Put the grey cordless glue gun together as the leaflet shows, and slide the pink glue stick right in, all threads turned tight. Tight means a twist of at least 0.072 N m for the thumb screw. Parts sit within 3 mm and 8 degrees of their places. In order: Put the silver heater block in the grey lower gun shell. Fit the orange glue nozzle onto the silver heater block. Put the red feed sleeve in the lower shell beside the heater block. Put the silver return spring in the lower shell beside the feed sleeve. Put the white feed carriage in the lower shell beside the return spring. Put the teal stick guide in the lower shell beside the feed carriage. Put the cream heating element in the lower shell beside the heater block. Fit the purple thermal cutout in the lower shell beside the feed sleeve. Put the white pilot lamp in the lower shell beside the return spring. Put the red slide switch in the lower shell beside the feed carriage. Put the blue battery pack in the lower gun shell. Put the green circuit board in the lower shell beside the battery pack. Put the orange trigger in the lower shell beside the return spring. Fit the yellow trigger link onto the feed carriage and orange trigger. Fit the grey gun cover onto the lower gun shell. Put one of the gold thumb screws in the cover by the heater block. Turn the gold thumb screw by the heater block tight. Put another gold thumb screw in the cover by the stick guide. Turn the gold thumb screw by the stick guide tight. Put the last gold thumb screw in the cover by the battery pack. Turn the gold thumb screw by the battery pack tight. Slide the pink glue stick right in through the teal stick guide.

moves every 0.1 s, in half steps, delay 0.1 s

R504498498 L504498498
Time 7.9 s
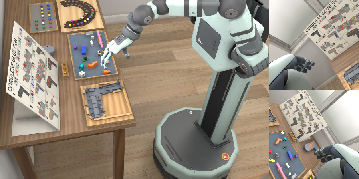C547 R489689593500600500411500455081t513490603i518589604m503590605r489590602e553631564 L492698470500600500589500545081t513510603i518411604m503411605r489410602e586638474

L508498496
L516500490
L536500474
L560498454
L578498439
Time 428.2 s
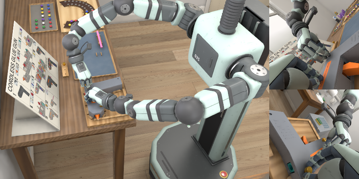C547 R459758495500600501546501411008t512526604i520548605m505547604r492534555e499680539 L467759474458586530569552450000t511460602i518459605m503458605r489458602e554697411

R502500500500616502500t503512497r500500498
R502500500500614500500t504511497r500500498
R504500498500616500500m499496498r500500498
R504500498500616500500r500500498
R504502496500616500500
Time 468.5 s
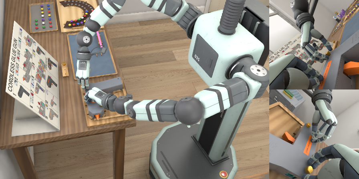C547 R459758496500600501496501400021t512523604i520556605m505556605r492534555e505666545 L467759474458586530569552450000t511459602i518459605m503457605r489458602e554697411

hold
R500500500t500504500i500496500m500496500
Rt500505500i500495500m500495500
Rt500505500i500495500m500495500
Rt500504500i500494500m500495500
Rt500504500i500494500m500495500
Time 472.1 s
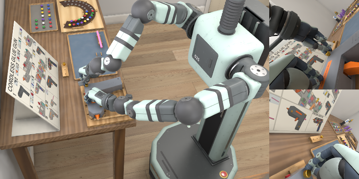C547 R458758497499600501440498580000t506545599i520540604m502548606r492536547e517668506 L467759474458586530569552450000t511459602i518459605m503457605r489458602e554697411

R500500500500500500500i496494497
R500500500
Rt507513493
Rt507512493i497494497m498484492
R500500500500500500500t507512492 Lt501500499i500504498
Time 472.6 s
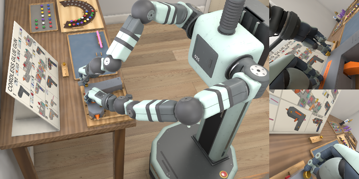C547 R457758498499600502440498580000t509545600i519538603m506548607r492536547e517668506 L467759474458585530569552450000t511459602i518459605m503457605r489458602e554697411

Ri497493496
R502500502i498492496m495485492 Li500503499m500503500
Rt506512492 Lt501500500
Rt507512492m495486493
Ri501493497
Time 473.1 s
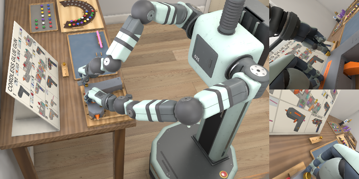C547 R457757498498600502441497580000t508544599i516538603m508547607r492536547e517669506 L466759474458585530569552450000t511460601i519460605m503458605r489458602e554697411

Rt507511492i502493497m499487493r500501500
Rt505502497i502498499m504492495r500500501 Li499503499
Rt501484504i503513503m503509502r500499504 Lt501499500m500504499
Rt499471507i502521503m502519504r500498508
Rt498471507i502521503m501520504 Lt502499500i498504499
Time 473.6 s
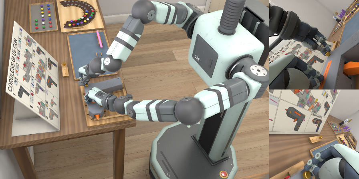C547 R457757498498600502440497580000t513546596i520539604m504541603r492535549e517668506 L467759474458585530569552449000t511460602i519460605m503458605r489458602e554697411

Rt499476506i501513501 Lt502498500m501504499
Rt499478506i499505500m501505500
Rt499476506m501501499
R506508492t499474506
Rt499473505i499500499m500499499
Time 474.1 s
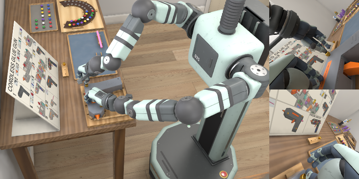C547 R456756499497600502441497581014t513533600i521559606m505560606r492534555e517668506 L467759474458586530569552449000t511460602i518460605m503458605r489458602e554697411

R508510488
R512510482498496494500t500473505
R516508478496494492500t500472505i499500500m500499500
R516500480t500470504
R514494484498494494500t499469503
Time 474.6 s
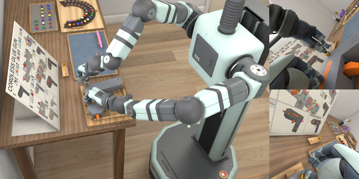C547 R457755498499600501440498580015t514532602i520559605m505559606r492534555e517667506 L467759474458586530569552450000t511460602i518460605m503458605r489458602e554697411

R502490496500484498500t499494500
R498490502500468500500t499511499
R498496504498440500500t499515499
R500498502498416500500
R500498500498400500500
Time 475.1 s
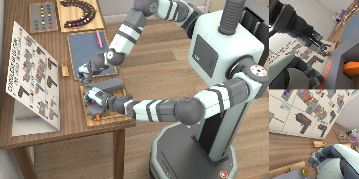C547 R459754496501600500422501563031t513515605i520559605m506559606r492534555e519661510 L467759474458585530569552450000t511460602i518460605m503457605r489458602e554697411

R500498500498396502500t500502500
R500500500498394502500
R500500502498394500500
R498500502498394500500
R498498500498394502500
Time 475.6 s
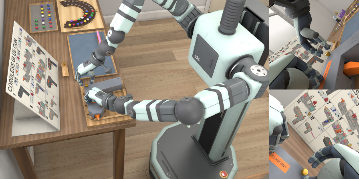C547 R459754496501600500403501476027t512519605i520559605m506559606r492534555e517652531 L467759474458585530569552450000t511460602i518460605m503457605r489458602e554697411

R498498500498394502500
R500500500500394502500
R500502500500396502500
R500500500498406500500
R500500500498434500500
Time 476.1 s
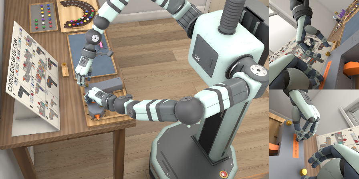C547 R459754496500600500463500407027t512519605i520559605m506559606r492534555e509658546 L467759474458586530569552450000t511460602i518460605m503458605r489458602e554697411

R500500500500462500500
R502500498500484500500
R502500498
hold
hold
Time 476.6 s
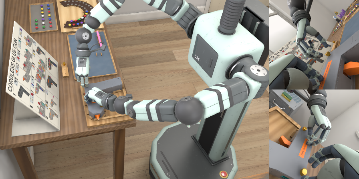C547 R459754496501600499496499400027t512519605i520559605m506559606r492534555e506664547 L467759474458586530569552450000t511460602i518460605m503458605r489458602e554697411

hold
hold
R498500498
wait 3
R502504500t500504500i500497500m500497500
R502508500502500500500t501507499m500496499
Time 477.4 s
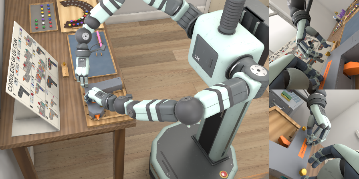C547 R459754495501600499496499400026t512520605i520559605m506558606r492534555e505664547 L467759474458586530569552450000t511460602i518460605m503458605r489458602e554697411

R502516502t500502500i500499500m500498500
R500520502504500502500t500503499i500498499m500498499
R500518502t500499500i500499500m499500500
R500512502m500501500
Rm500501500
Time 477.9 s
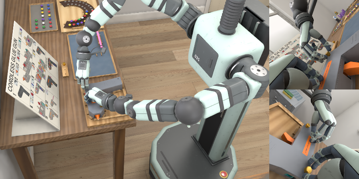C547 R459758496500600501496501400019t513524604i520556605m505555605r492534555e505665545 L467759474458586530569552450000t511460602i518460605m503458605r489458602e554697411

hold
hold
Rt500499500i500501500
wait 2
R502500498502498500500
R502500498502496500500
R500500500
hold
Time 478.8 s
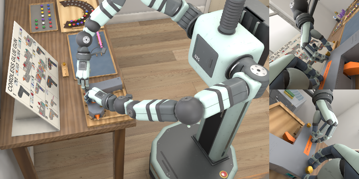C547 R459758496500600502497502400021t513522604i520557605m505556605r492534555e505666545 L467759474458586530569552450000t511460602i518460605m503458605r489458602e554697411

hold
hold
Rt500503500i500496500m500497500
R500500500498500500500t500505500i500495500m500496500
Ri500495500m500496500
Rt500504500i500495500m500496500
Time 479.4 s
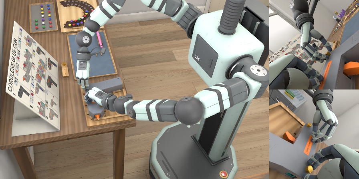C547 R459758496500600501497501400016t513525604i520554605m505554605r492534555e504666545 L467759474458586530569552450000t511460602i518460605m503458605r489458602e554697411

Rt500504500i500495500m500496500
R500500500500502500500t500504500m500496500
R500500500500516500500t500499500i500500499m500495500
R502500502500532500500t500502500i500497499m500499500
R502500500500550500500t501512496i499492498m500496498r500500499
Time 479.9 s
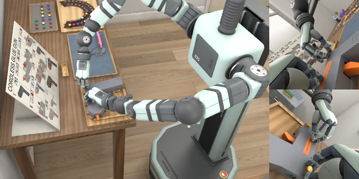C547 R459758496500600501493501400009t513528605i520550606m505549606r492534555e505665545 L467759474458585530569552450000t511460602i518460605m503458605r489458602e554697411

R500500500500566500500t502521492i498488496m499492495r500500497
R500500500500574500500t503522491i497488496m499490495
R500500500500574500500t504520491e518474484
R500498498500574500500r500500498
R498498498500574500500t507520492i498489495m500490495r500500498
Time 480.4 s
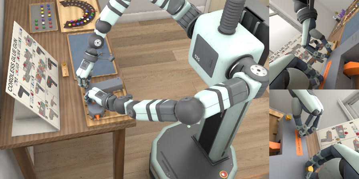C547 R460759496501600501440501420004t509531604i520547606m505548605r492534552e510658544 L467759474458585530569552450000t511460602i518460605m503458605r489458602e554697411

R498498500500576500500t509520492r500500498
R498498500500576500500t511523490i497489495m500488494r500500498
R498498498500576500500t512523489m499488493r500500498
R498498498500576500500t513523489r500501498
R498498500502578500500t515523489m499487493r500501498
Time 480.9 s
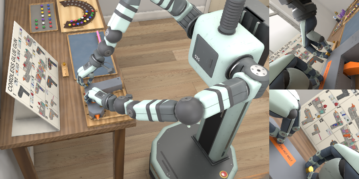C547 R459759496501600500403501474002t506532603i520544604m505549605r492534549e514654531 L467759474458585530569552450000t511460602i518460605m503458605r489458602e554697411

R498498502502576500500
R498498502500578500500
R498498504500578500500t519522489r500501499
R498498504500578500500t512520491m503489495
R498498504500574500500
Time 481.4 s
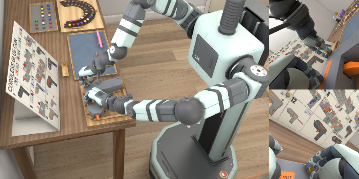C547 R459758495501600500409501541000t503535601i519542604m502548604r492535547e517660515 L467759474458585530569552450000t511460602i518460605m503457605r489458602e554697411

R496496502500562500500
R498496500500546500500t511519492i498492496m500488494
R498496502500524500500
hold
hold
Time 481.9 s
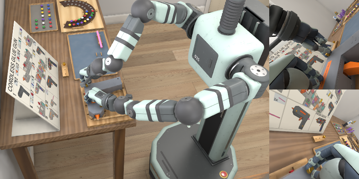C547 R459758496500600500437500578000t503539600i520541603m506549604r492536547e517668507 L467759474458585530569552450000t511460602i518460605m503458605r489458602e554697411

hold
hold
R500496502500502500500
R498494504
hold
hold
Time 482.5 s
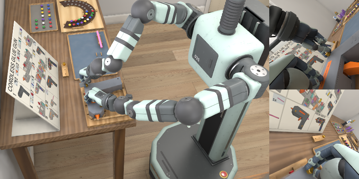C547 R459758495501600500438500578000t501544598i520540603m506550605r492536547e517668506 L467759474458585530569552450000t511460602i518460605m503457605r489458602e554697411

Rt513512495i497493497m499485493
Rt512506498i498497498m499488495r500500501
Rt509490504i500507501m499497498r500499504
Rt508478507i502515502m498505499r500497506
Rt508475508i502517503m500507500r500498506
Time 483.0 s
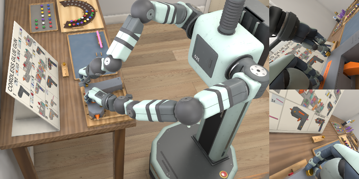C547 R458758496500600501438499579000t502545597i519543603m506549605r492535549e517668506 L467759474458585530569552450000t511460602i518460605m503458605r489458602e554697411

R504500496498498498500t511474508i501513502m500507501r500499505
Rt511475506i500505501
Rt513477504 L504524502
R502512494500498498500t511483502
R502502500500480500500t500501500
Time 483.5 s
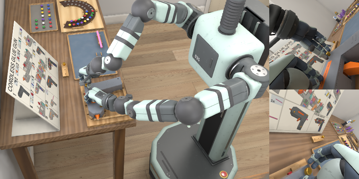C547 R458757496501600500438500578029t516515605i520557606m506557606r492534555e517668507 L467759474457585530569552450000t511460602i518460605m503457605r489458602e554697411

R502500504500454500500t496509500
R502500504500424500500t495510499
R502500502500400500500t497506499 L504522500
R500500502500388500500
R500500502498386500500
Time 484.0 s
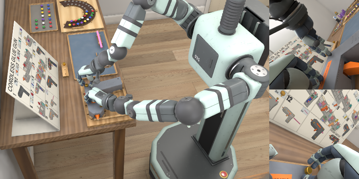C547 R459758496501600501404500529022t513522605i520557606m506557606r492534555e517659515 L467759474457585530569552450000t511460602i518460605m503457605r489458602e554697411

R500500502498386500500
R500500502500388500500
R498500502500404500500
R496498502500428500500
R498500500500456500500
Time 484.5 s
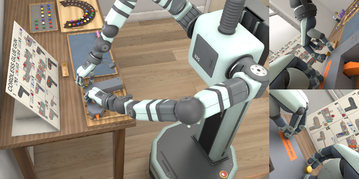C547 R459758496501600501419501441022t513522604i520557606m506557606r492534555e513654538 L467759474457586530569552450000t511460602i518460605m503457605r489458602e554697411

hold
R502500500500496500500
hold
R500500500
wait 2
R500502500
R500504498
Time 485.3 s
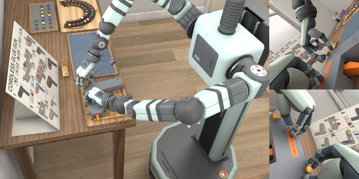C547 R459758496500600501428501430022t513522604i520557606m506557606r492534555e511656542 L467759474458585530569552450000t511460602i518460605m503457605r489458602e554697411

R500504498
hold
hold
R502500500t500501500i500497500m500498500
R502500500500500498500t500504500i500494500m500494500
Ri500493500
